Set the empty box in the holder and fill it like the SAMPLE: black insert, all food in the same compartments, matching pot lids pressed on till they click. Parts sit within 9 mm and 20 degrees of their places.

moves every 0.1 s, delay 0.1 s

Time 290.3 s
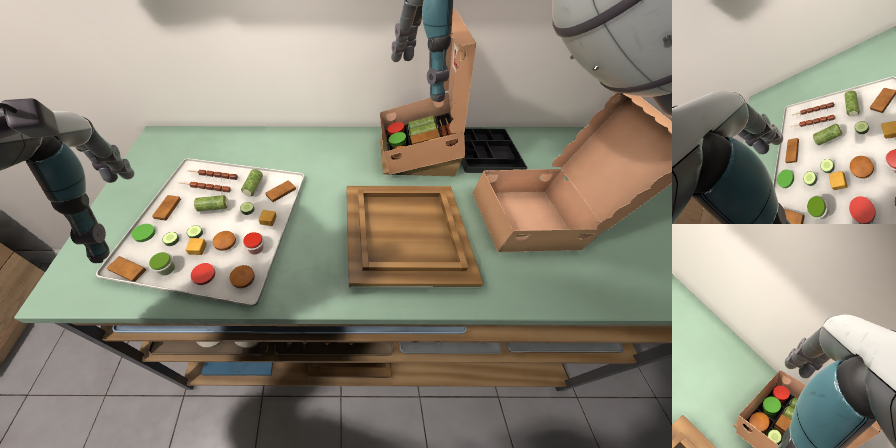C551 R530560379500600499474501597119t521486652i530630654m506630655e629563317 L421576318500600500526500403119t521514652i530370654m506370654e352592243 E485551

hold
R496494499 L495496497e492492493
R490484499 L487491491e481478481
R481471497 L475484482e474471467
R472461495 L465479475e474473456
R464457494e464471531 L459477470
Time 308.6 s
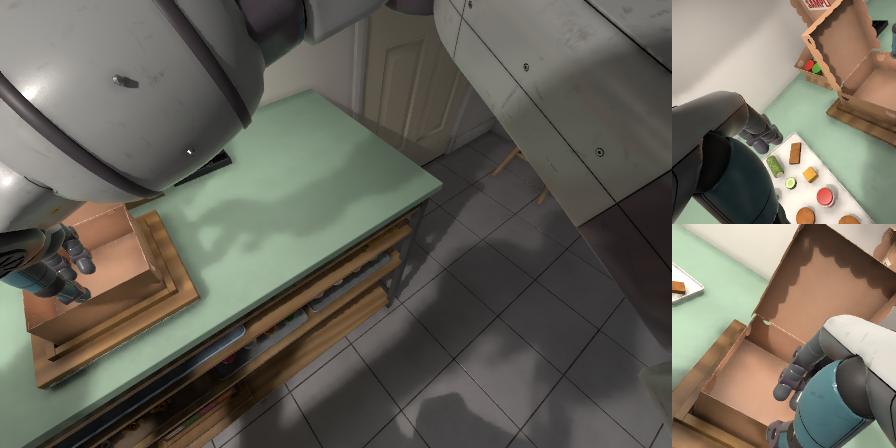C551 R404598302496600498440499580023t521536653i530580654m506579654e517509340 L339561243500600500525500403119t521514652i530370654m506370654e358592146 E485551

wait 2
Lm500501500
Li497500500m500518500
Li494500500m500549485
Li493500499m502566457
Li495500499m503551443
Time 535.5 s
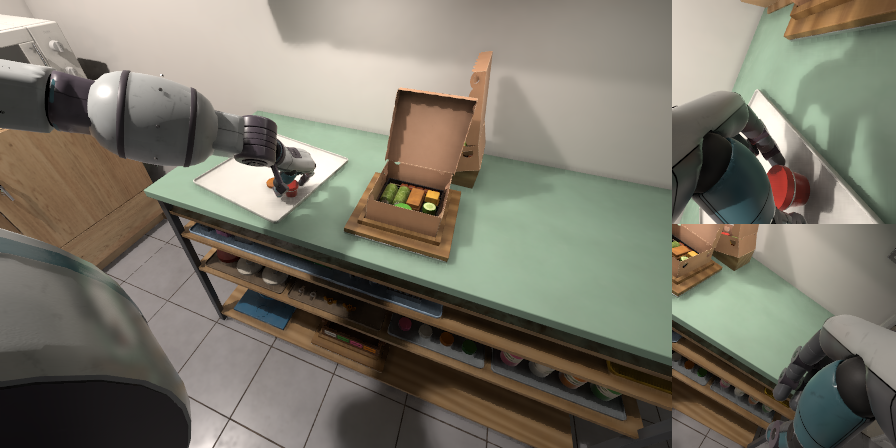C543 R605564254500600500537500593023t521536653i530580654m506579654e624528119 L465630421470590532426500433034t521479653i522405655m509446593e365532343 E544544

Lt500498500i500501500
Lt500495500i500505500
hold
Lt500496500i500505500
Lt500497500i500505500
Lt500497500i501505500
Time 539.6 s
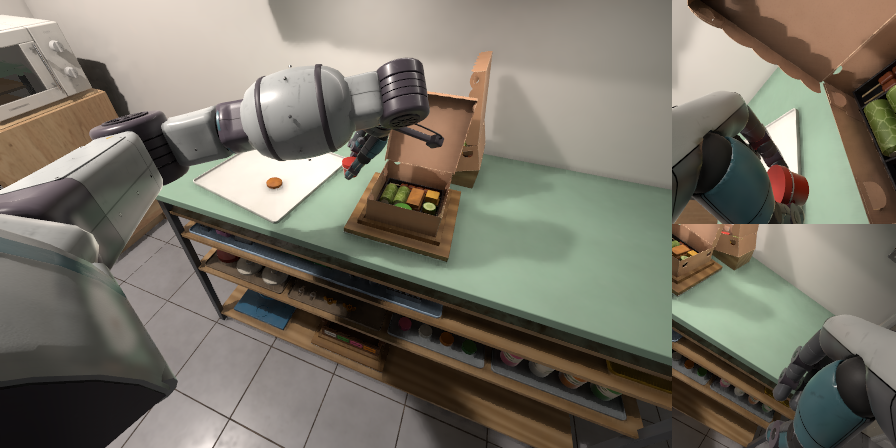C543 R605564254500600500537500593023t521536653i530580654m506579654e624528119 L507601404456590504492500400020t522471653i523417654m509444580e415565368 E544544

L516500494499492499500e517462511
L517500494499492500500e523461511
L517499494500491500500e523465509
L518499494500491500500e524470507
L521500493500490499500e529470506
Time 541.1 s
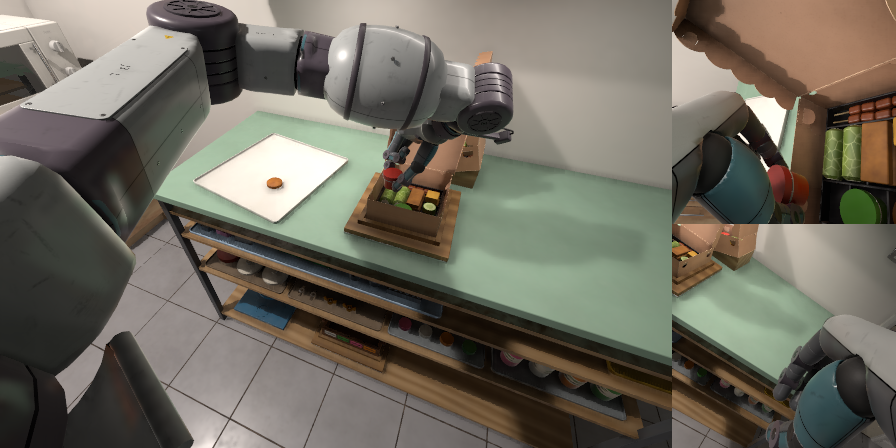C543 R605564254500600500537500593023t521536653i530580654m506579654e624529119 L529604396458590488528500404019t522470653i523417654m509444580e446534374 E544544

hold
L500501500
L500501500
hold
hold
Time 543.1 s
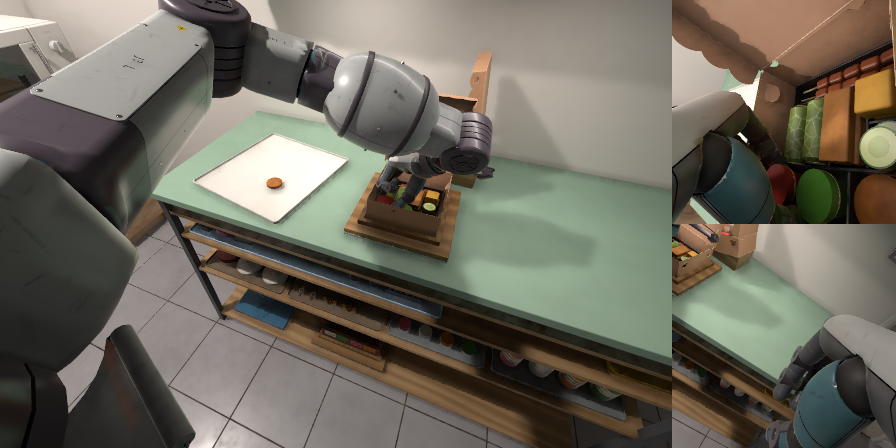C543 R605564254500600500537500593023t521536653i530580654m506579654e624529119 L527622394458590488528500404025t522474653i522412654m509445584e450530374 E544544

Lt499510500i498491500m499500507
Lt499507500m499501506
Li500499500
L500501499500500500500t500507500m500500502
Lt500502500i500501500
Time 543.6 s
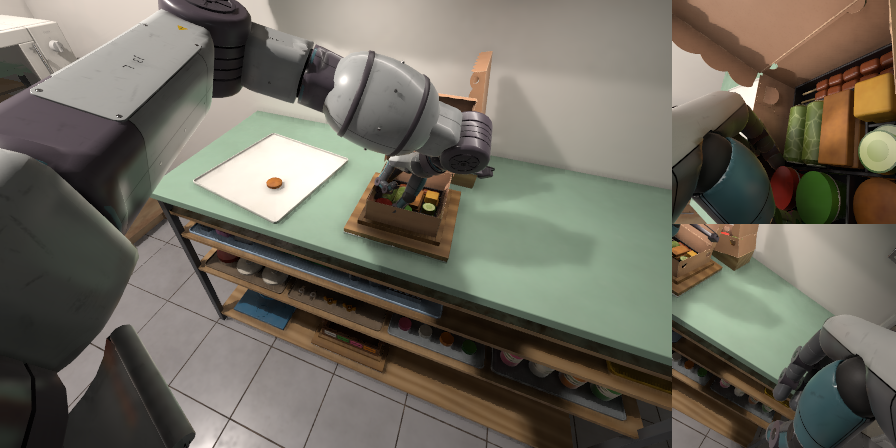C543 R605564254500600500537500593023t521536653i530580654m506579654e624529118 L527622394458590487528500404032t521478653i521405654m508446592e450530374 E544544

Lt500496500i500502500
Lt501492500i501506500m500500496
hold
L499495499m500500496
L500484500t500499500i500503500m500500496
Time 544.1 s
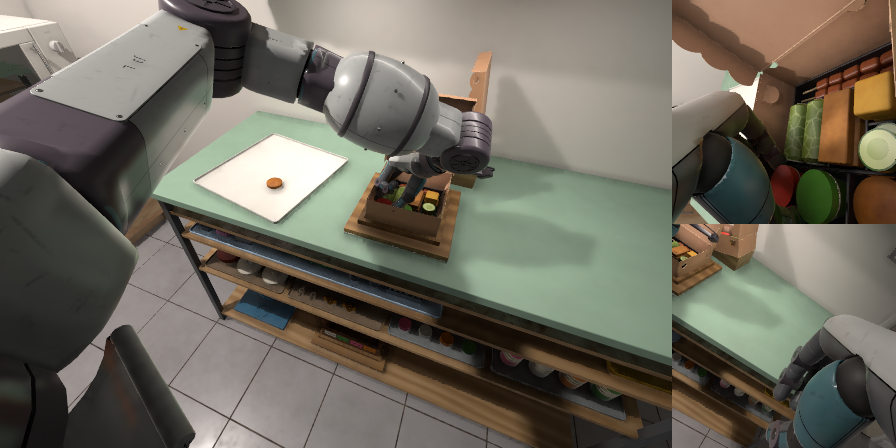C543 R605564254500600500537500593023t521536653i530580654m506579654e624529119 L526622393458590487528499404024t522471653i522409654m508446588e449530374 E544544

L500469500t500501500m500500496
Re500501500 L498456501500501499500t500501500i500499500m500500499e491471497
L487457505500504497500m500500501e477465495
L471468512502509492500t500499500i501500500m500500502e448476494
L456487518502513489500t500499500i500500499e423495492
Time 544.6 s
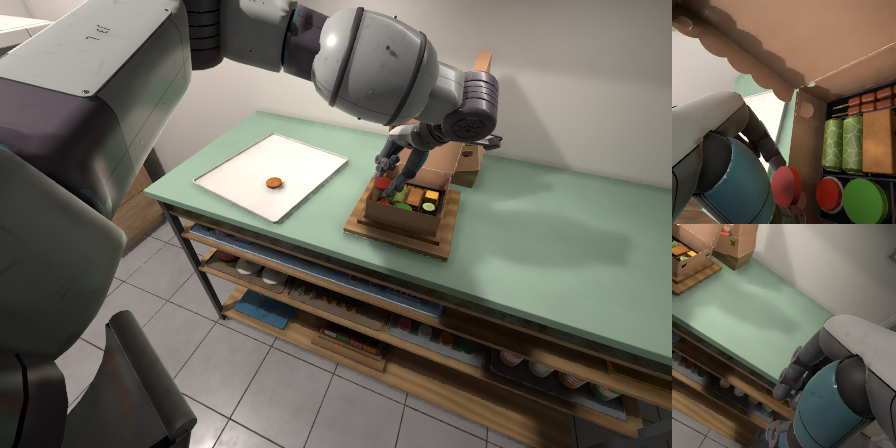C543 R605564254499600500537500593023t521536653i530580654m506579654e623529119 L521604396462592491522500403025t522472653i522408655m508446586e437519373 E544544

L449501523502516486500t500504500i499498500m500500502
L448510524501516486500t500505500i499497500m500500502
L450512523500516485500t500506500i500496500m500500502
L452512523500516485500t500505500i500497500m500500503
L452512523499517484500m500500503
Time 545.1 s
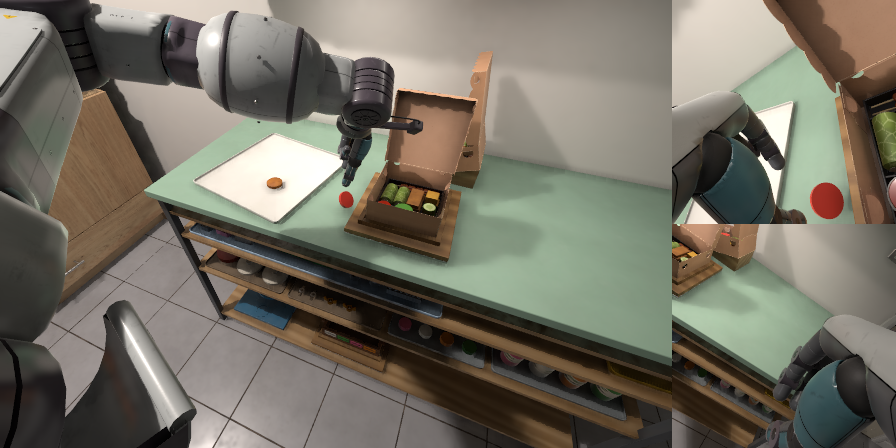C543 R605564254500600500537500593023t521536653i530580654m506579654e624529118 L498607408483599500494499400032t522478653i522405654m508446589e393529361 E544544

L450512524498517484500m500500503
L448513525497517484500t500501500
L448512526497517484500t500501500
L449512527496517485500m500500501e453526455
L449512527495516485500e465523463
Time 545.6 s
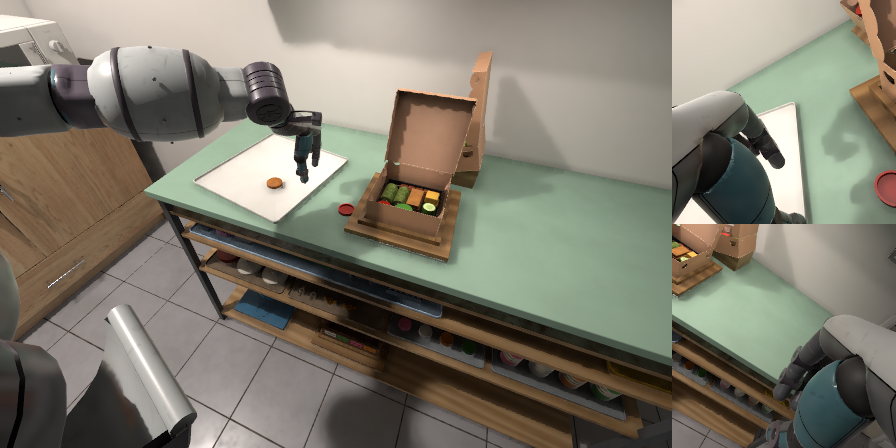C543 R605564254500600500537500593023t521536653i530580654m506579654e624529118 L474613419507600496465499407035t522480653i522404654m508446592e361544339 E544544

L450512527495515486500
L452512527495514487500
L455512525495513488500
L461509523495511490500
L470506518496509493500
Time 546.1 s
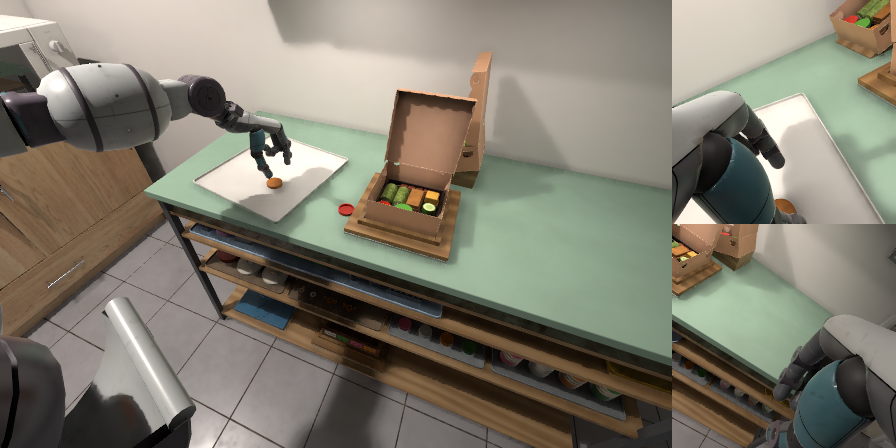C543 R605564254500600500537500593023t521536653i530580654m506579654e624529119 L451619431524595483443500418035t522480653i522404654m508446593e354549331 E544544

L481503512498506495500
L491502506
hold
hold
hold
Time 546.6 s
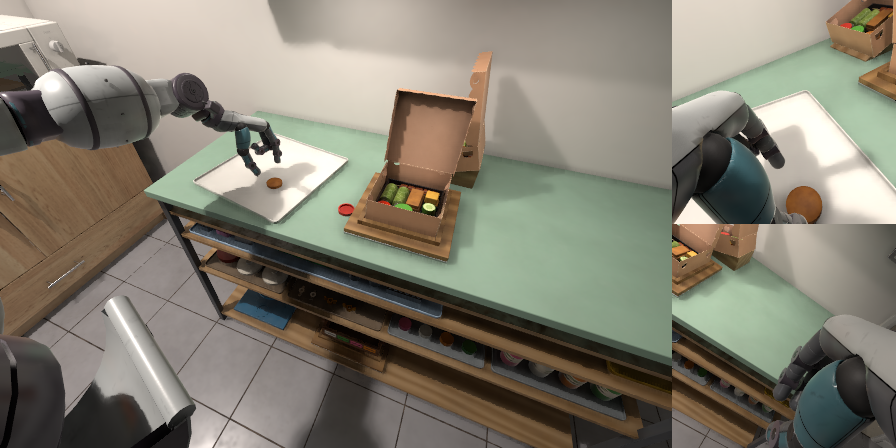C543 R605564254500600500537500593023t521536653i530580654m506579654e624529119 L446619434527594479439501421035t522480653i522404654m508446593e355549332 E544544

hold
L504510497499500500500
L508520495
L508527495
L505526497
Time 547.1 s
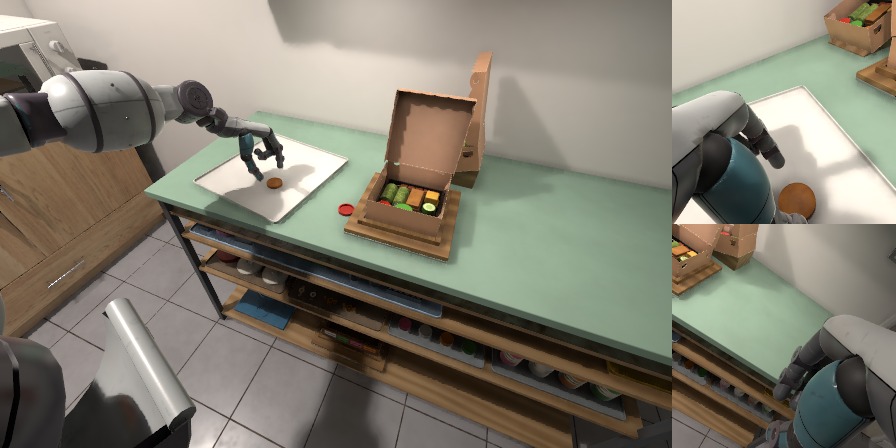C543 R605564254500600500537500593023t521536653i530580654m506579654e624529119 L448626433527594478439500421035t522480653i522404654m508446593e356548333 E544544

L503521499
L501515500
L499508500
hold
hold
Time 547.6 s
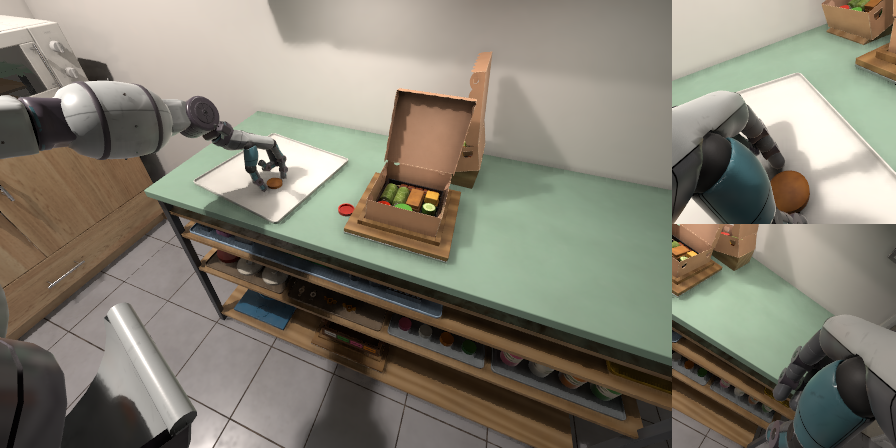C543 R605564254500600500537500593023t521536653i530580654m506579654e624529119 L449632432527594478439500421035t522480653i522404654m508446593e357547335 E544544

L500503500t499499500i500501500
Lt499495500i500504500
hold
Li500504500
L500503500500500500500t499496500i500504500
Lt499496500i500504500
Lt499496500i500504500
Lt499496500i500504500
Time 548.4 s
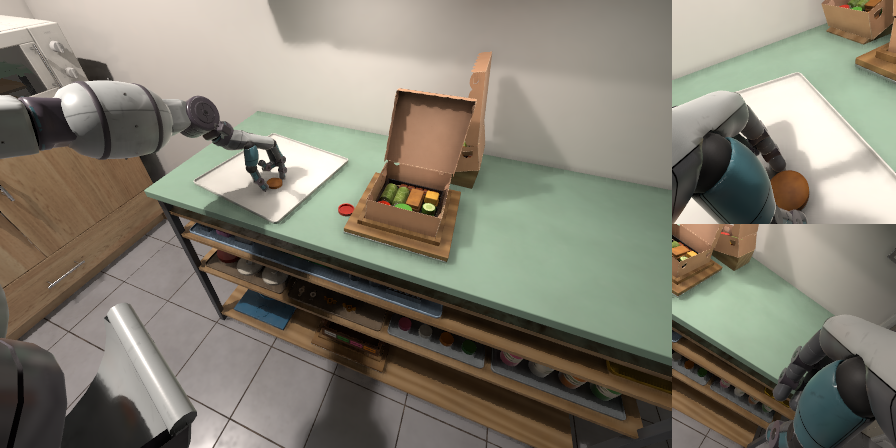C543 R605564254500600500537500593023t521536653i530580654m506579654e624529119 L449632432527594478439499421029t522477653i522409655m508446593e357547335 E544544

Lt499495500i500504500
Li500504500
Lt499495500i501505500
Lt499499500i500501500
Lt499495499i500503499m500500499
Lt499492499i500505499m500501496
hold
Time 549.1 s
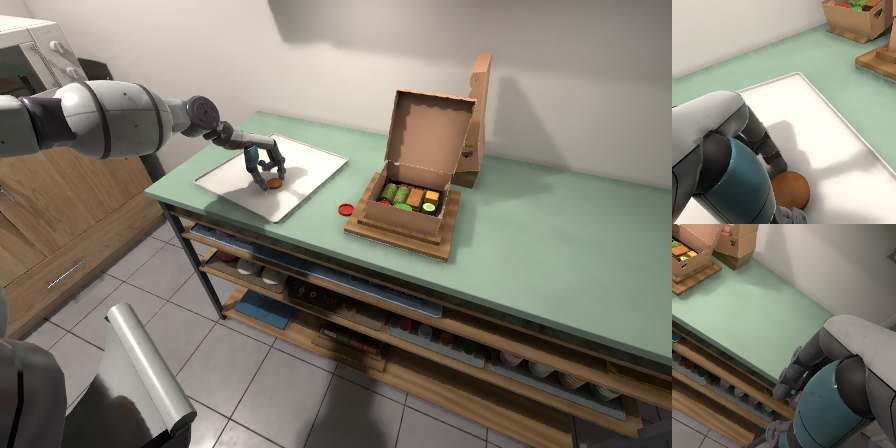C543 R605564254500600500537500593023t521536653i530580654m506579654e624529119 L449632432527594478439499421026t523476653i522413654m508446592e357547335 E544544

Li500505499m500500496
Lt499492499m500500496
Lm500500496
Lm500500496
hold
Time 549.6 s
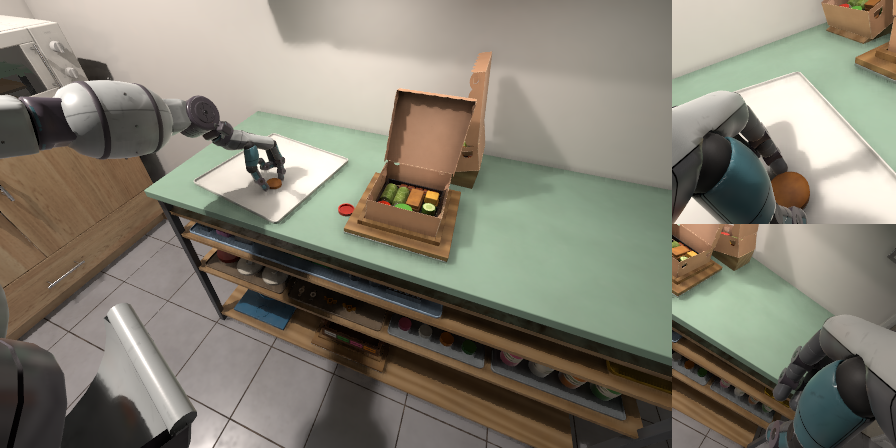C543 R605564254500600500537500593023t521536653i530580654m506579654e624529119 L449632432527594478439499421024t523475653i522414654m509447585e357547335 E544544

L500497500m500500496
L501487500
L506473498501501500500t500493499i501505500m500499497
L516460492500503500500
L527458487500504500500t501495499m500498499
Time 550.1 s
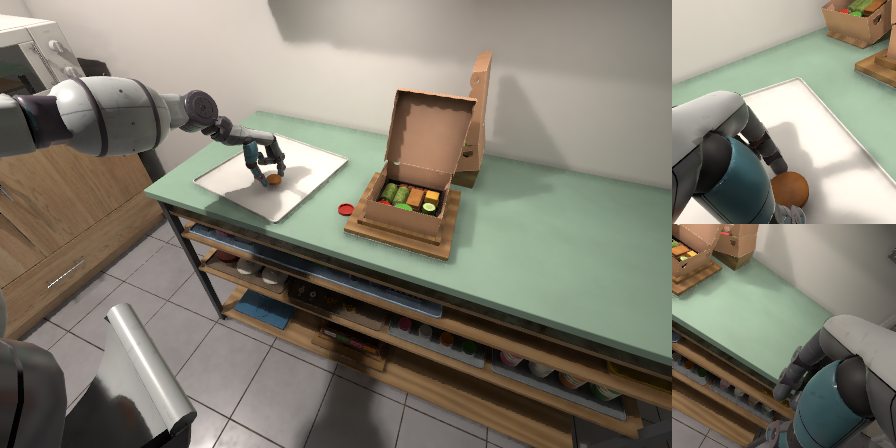C543 R605564254500600500537500593023t521536653i530580654m506579654e624529118 L451625431527594478438499422022t522472653i522414655m509446580e356547333 E544544

L538465483500506500500m500499500
L544475480500507500500t501493499i501507499
L548481479499508500500
L549485478499508500500
L550487478499508500500t501494499i500506499
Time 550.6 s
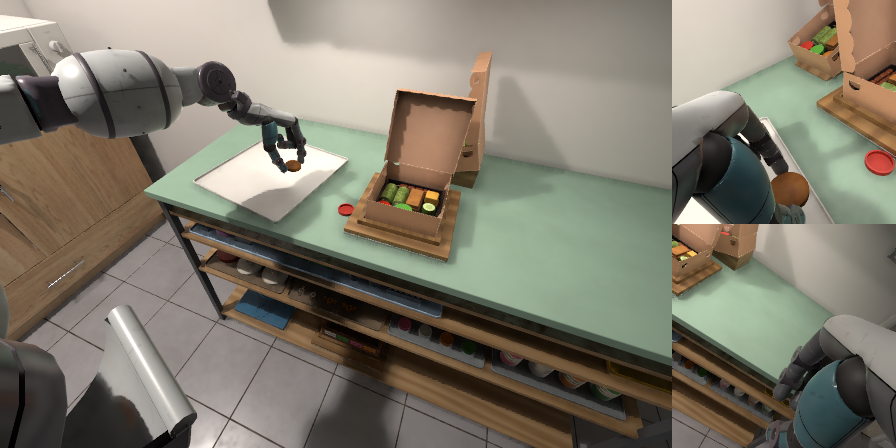C543 R605564254500600500537500593023t521536653i530580654m506579654e624529119 L471610422524594475430499429022t522472653i523415655m509444580e361543339 E544544

L549489478500508500500t501495500i500505499m500500501
L550490478500509500500t501497500i500503499m500501502
L550491477500509500500m500501503
L551492477499508500500m500501503
L551494477499508500500m500500503e529489523
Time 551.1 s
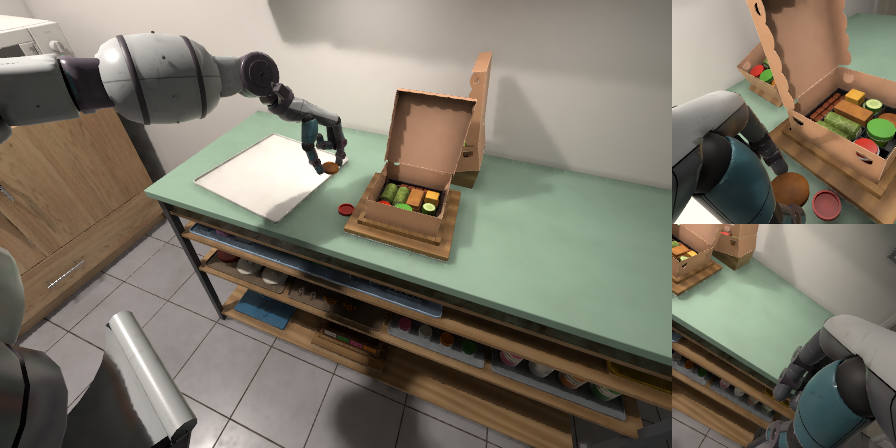C543 R605564254500600500537500593023t521536653i530580654m506579654e624529119 L496605411519594472420499440022t523472654i522415655m509446583e372539349 E544544

L551495477500508499500e531488523
L551497478500508499500e533488521
L550499477500508500500e535490520
L550500477500508500500e538489520
L550501477500507500500e540490520
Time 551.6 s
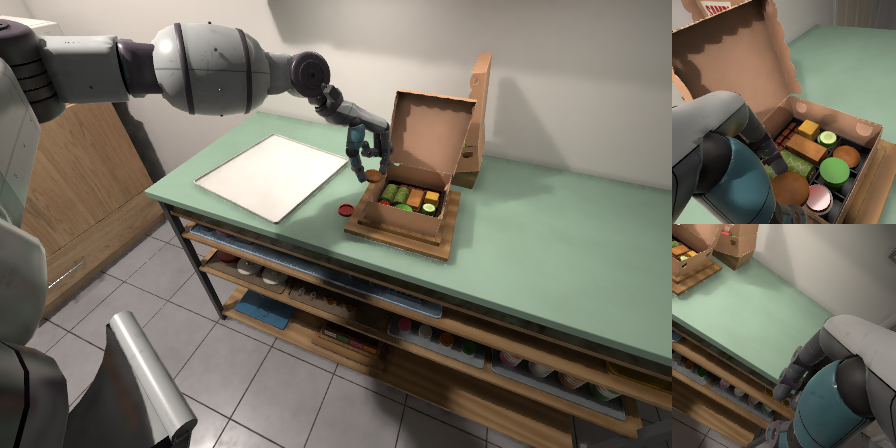C543 R605564254500600500537500593023t521536653i530580654m506579654e624529119 L522604399515594469412498452022t523472654i522414655m509445585e390533360 E544544

L549502479500507500500e540490518
L545504480500506500500
L536505484500505499500
L526504488500504499500
L516503493
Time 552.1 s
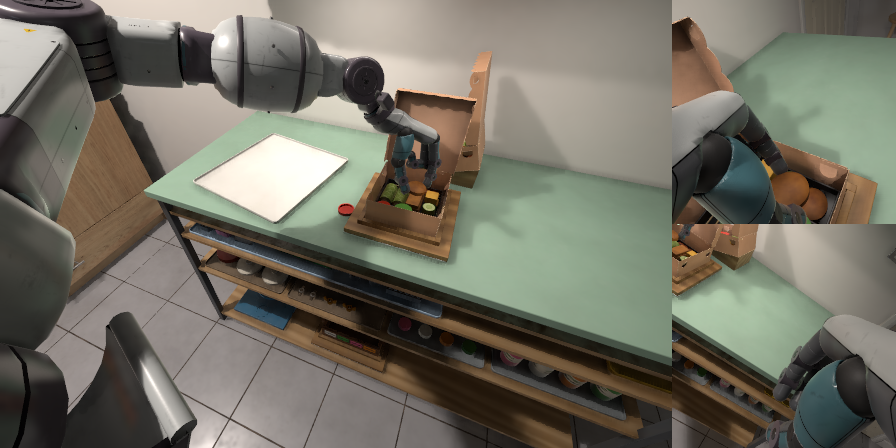C543 R605564254500600500537500593023t521536653i530580654m506579654e624529119 L544605389511594467407498462022t523472654i522414655m509445585e407530368 E544544

hold
L501500499
hold
hold
hold
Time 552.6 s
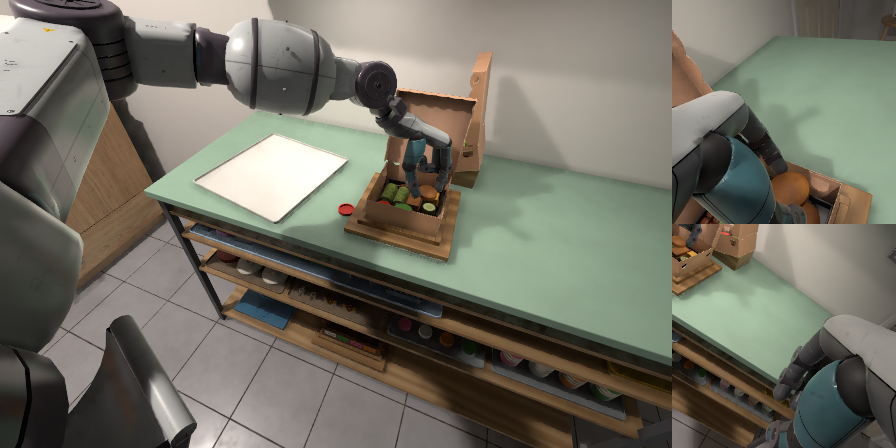C543 R605564254500600500537500593023t521536653i530580654m506579654e624529119 L547605388511594467407498463022t523472654i522414655m509445585e409530368 E544544

hold
hold
L500499500
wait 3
L500511498
L500522496e504505502
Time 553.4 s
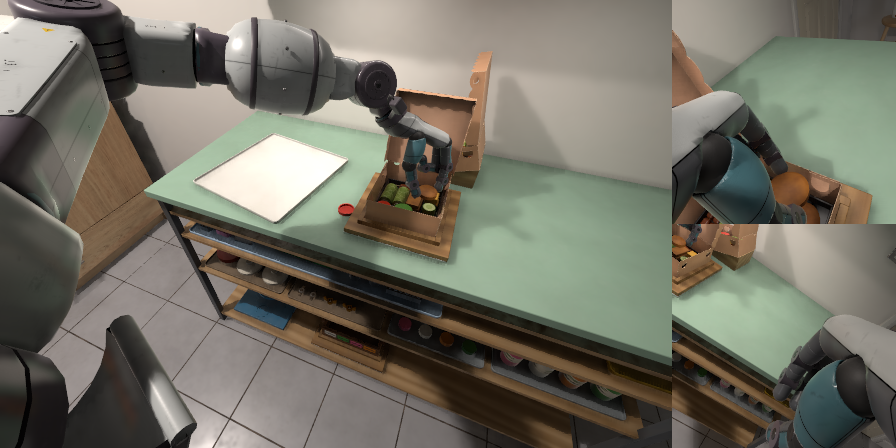C543 R605564254500600500537500593023t521536653i530580654m506579654e624529119 L547606388512594467407499463022t523472654i522414655m509445585e409531368 E544544

L500532495e505506502
L501532496e505507502
L500528497e505508502
L500519498i500503500
L500509500t500499500i500501500
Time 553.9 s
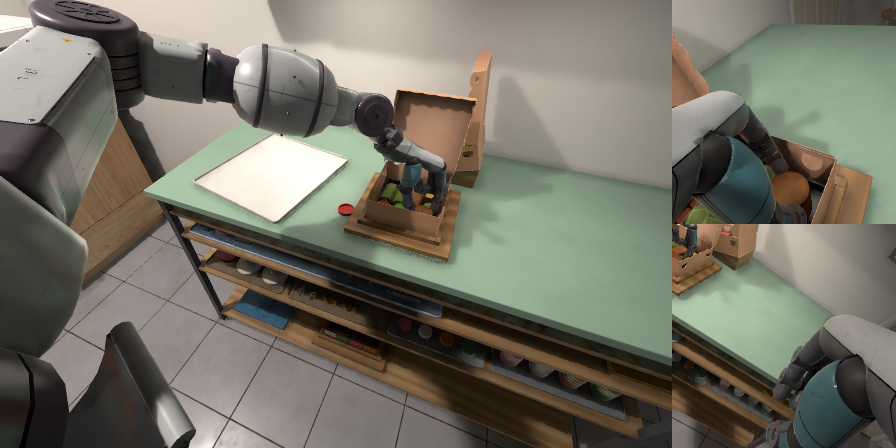C543 R605564254500600500537500593023t521536653i530580654m506579654e624529119 L547620386511594467407498464022t523472654i522414655m509445585e411534369 E544544

Lt500501500i500500499
Li500499500
Lt500501500i500499500
Lt500501500i500499500
Lt500503500i499497500
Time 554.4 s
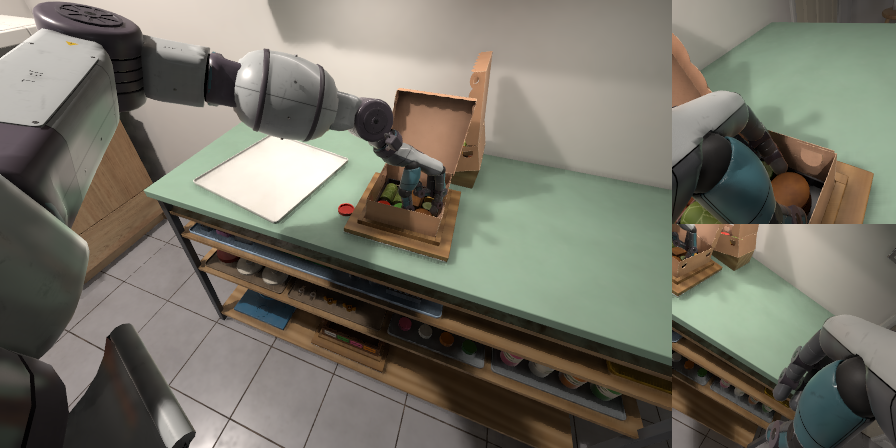C543 R605564254500600500537500593023t521536653i530580654m506579654e624529119 L547621386511594467407498464024t523474654i522412655m509445585e411534369 E544544

Lt500505500i499495500m500500502
Lt499504500m500500505
Lt499502500m500500506
Li500499500m500500505
hold
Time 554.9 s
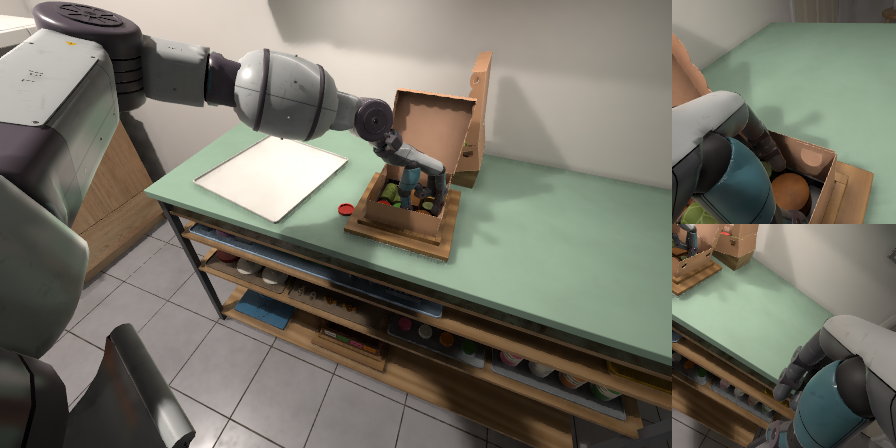C543 R605564254500600500537500593023t521536653i530580654m506579654e624529119 L547621386511594467407498464031t522478654i522407655m509446591e411534369 E544544

Lm500500502
Lt500499500
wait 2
L500488500
L500474499
L500460499e493486497
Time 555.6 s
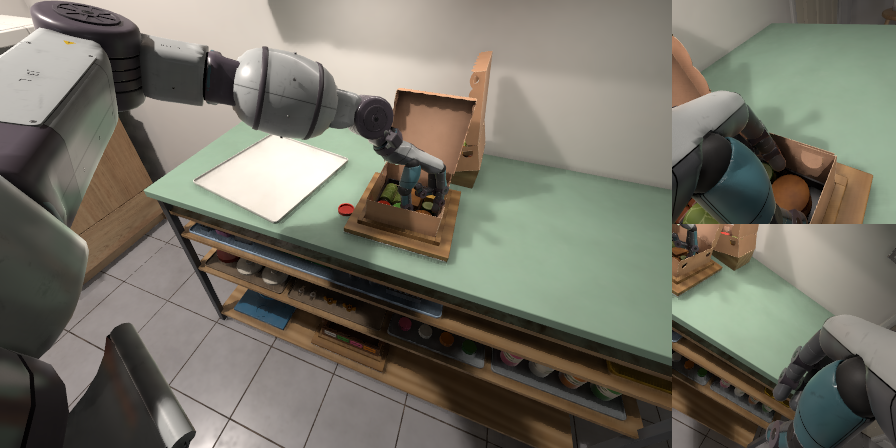C543 R605564254500600500537500593023t521536653i530580654m506579654e624529118 L547617386512594467407499463030t522477654i522407655m509446593e410533369 E544544

L500455499e493485496
L500461500500501500500e494488497
L499475499e496494498
L500486500e499494499
L500495501e501497500
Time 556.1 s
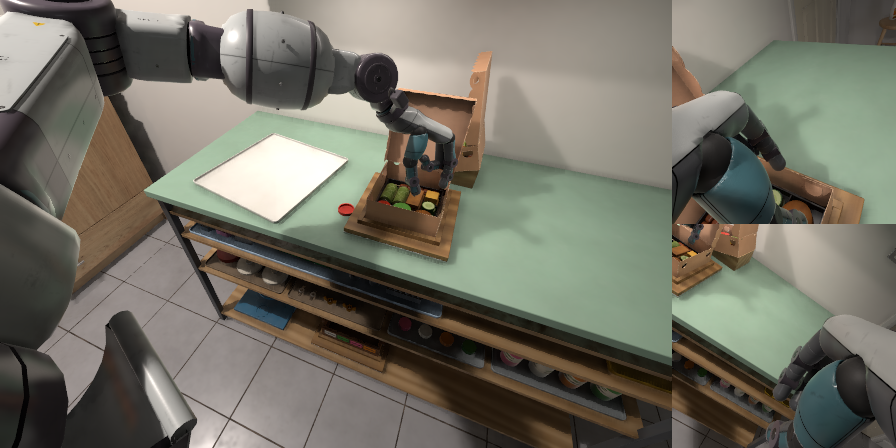C543 R605564254500600500537500593023t521536653i530580654m506579654e624529119 L547600385511594467407499464030t522477654i522407655m509446593e407528367 E544544

Le500499500
hold
hold
Lt500501500i500498500
Lt499509501i499489501
Lt499522501i499478501
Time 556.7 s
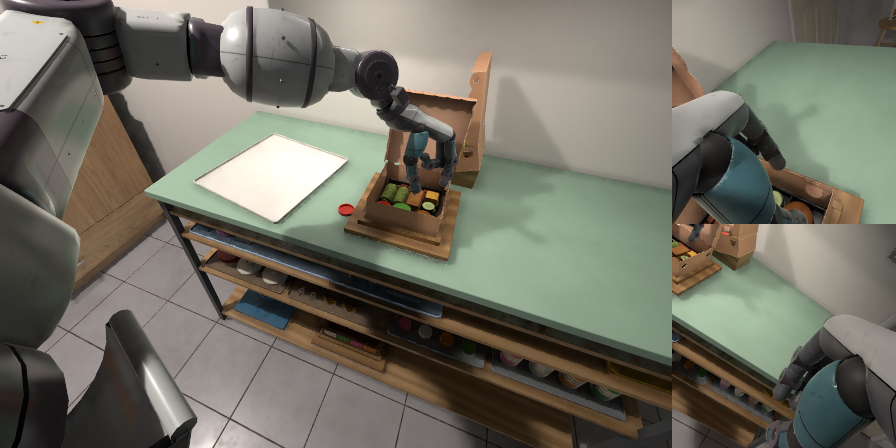C543 R605564254500600500537500593023t521536653i530580654m506579654e624529119 L547600386511594467407499464035t522480654i521403655m509446593e408528368 E544544

Lt500528500i500470499
Lt500527497i501478497
Li501487497
hold
hold
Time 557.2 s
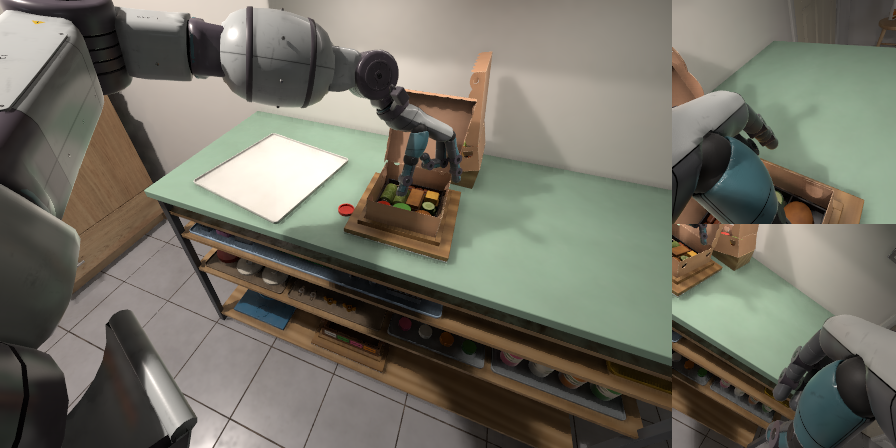C543 R605564254500600500537500593023t521536653i530580654m506579654e624529119 L547600386511594467407499464084t521513652i522371653m509446593e408528368 E544544

hold
L492495496499497500500t501498501i500509502
L481489493497493499500t501494502i500513502
L465485491495488497500t500491501i500514501
L454486492493484495500t500490501i500511500
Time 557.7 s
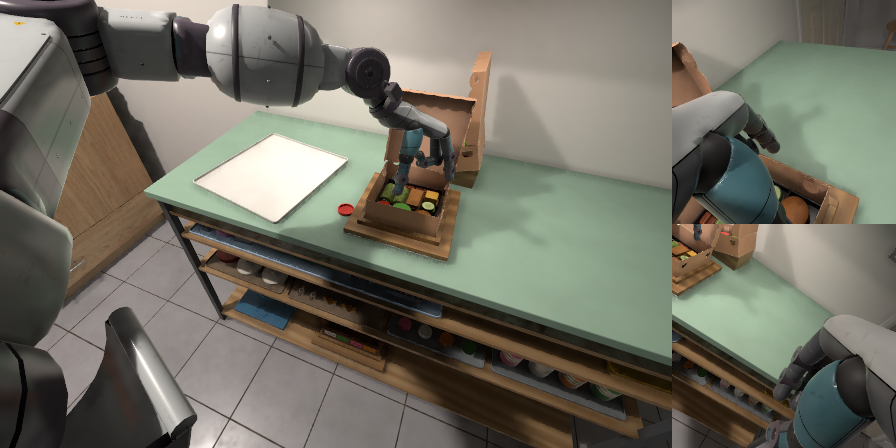C543 R605564254500600500537500593023t521536653i530580654m506579654e624529118 L540597383516592465410499456073t522509653i522384655m509446593e398529364 E544544

L447493496491481494500t500490500i500510500
L446503501491479494500i500510497
L448514507491480494500t499495499i500511492
L452523512492481493500t500493499i502510486
L458531519493481493500t500491500i501504492
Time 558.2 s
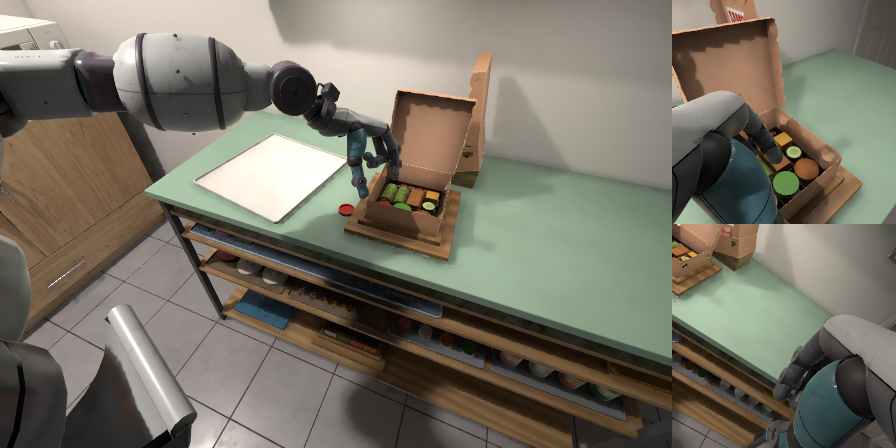C543 R605564254500600500537500593023t521536653i530580654m506579654e624529119 L515599385539584462431500428051t521495653i523403646m509446593e369540346 E544544

L465536523494482493500t500491497i501503492
L474540527495483493500t501490491i501502495
L481542530496485493500t502489483
L489540529497487494500t502491492i501502499
L494535526498489496500t499498502i501504498m500500497
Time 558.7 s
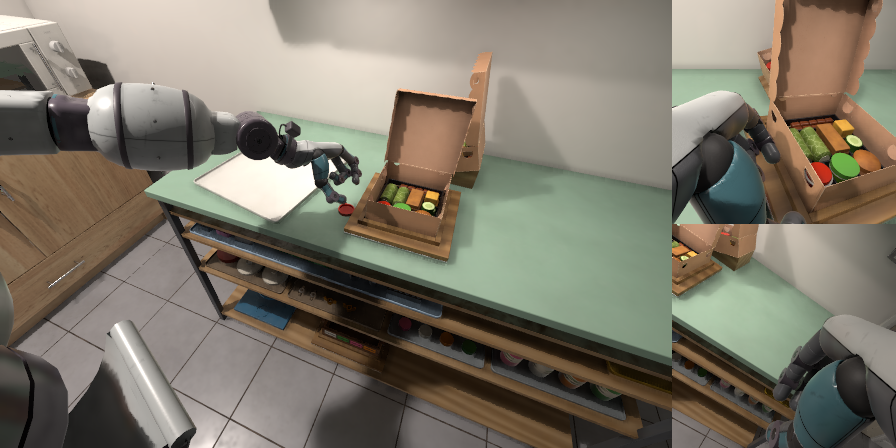C543 R605564254500600500537500593023t521536653i530580654m506579654e624529119 L503618398559574469453500412032t524479640i524407637m509446593e362544340 E544544

L498527520499492497500t500501500i500500499m499500500
L500518514500494498500t500500496i500499500m500500501
L500509508t501499492i499498501
hold
Lt500499497
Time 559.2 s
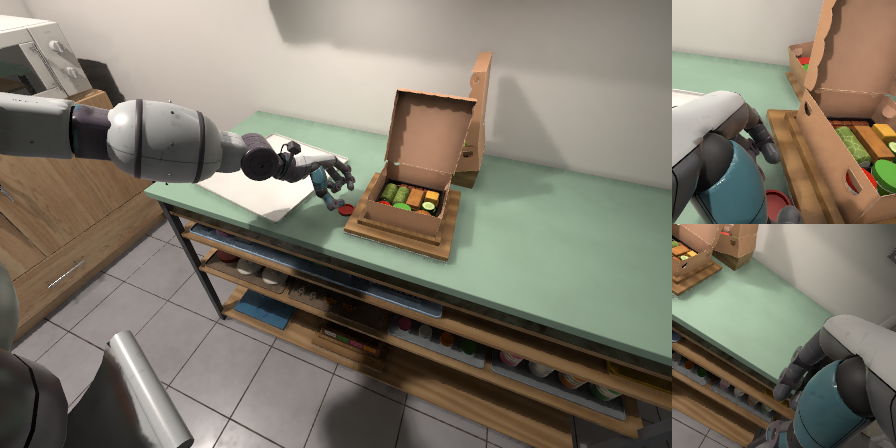C543 R605564254500600500537500593023t521536653i530580654m506579654e624529119 L503626404564572473461500408031t524478636i524407637m509446593e365544343 E544544

hold
hold
L500511500
L500521500
L500525500
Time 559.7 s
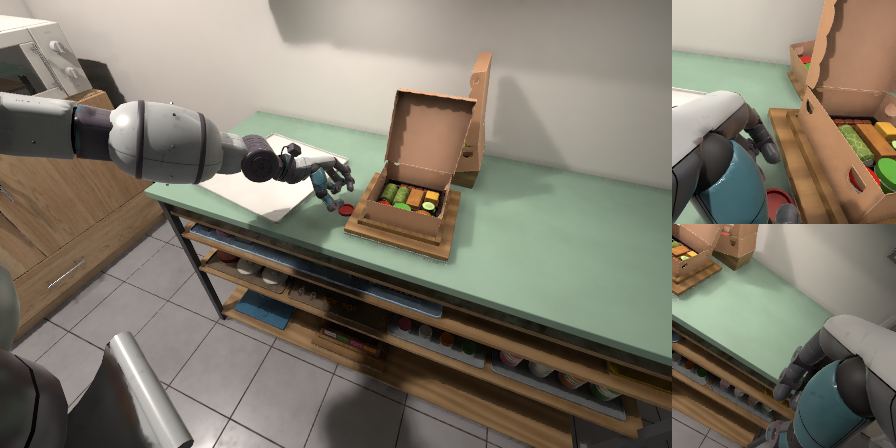C543 R605564254500600500537500593023t521536653i530580654m506579654e624529119 L503630404564572473461500408030t523477635i524407637m509446593e367544345 E544544

L500520501500500499500
L500511501
L499504500
hold
hold
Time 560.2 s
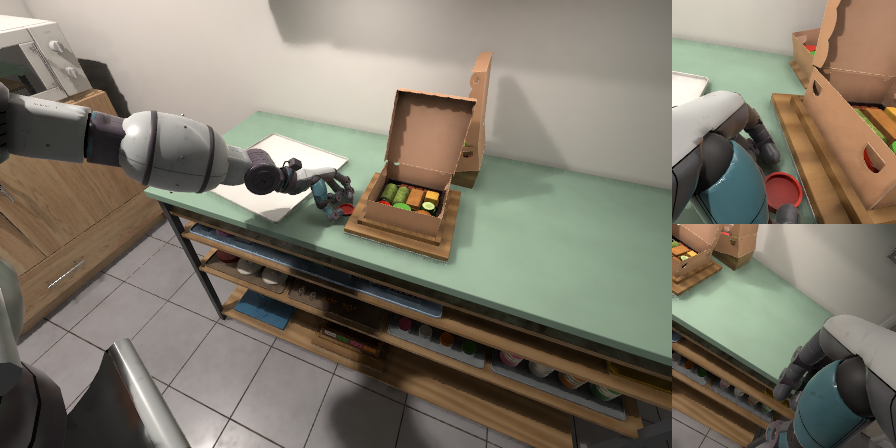C543 R605564254500600500537500593023t521536653i530580654m506579654e624529119 L503635404564572473461501408030t523477635i524407637m509446593e369544346 E544544

hold
L500501500
L500502500
L500503500
L500503501
L500503501
